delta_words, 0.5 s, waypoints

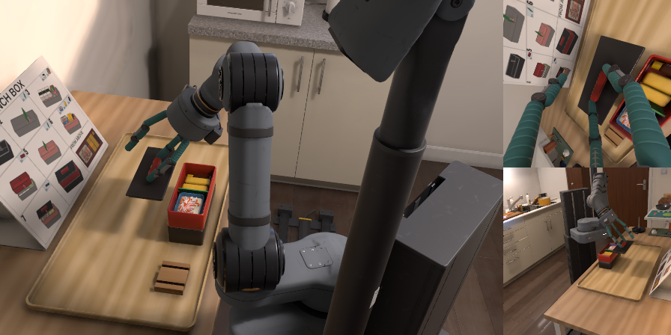R -186 688 938, -62 78 7, 48 31 82, 82. Base. Camera 1672, 4 59 80, 100 -7 0

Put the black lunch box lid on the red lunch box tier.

R right 85 down 2 near 12 tipaway 3 cw 1 tipleft 2 close 3 B500500500
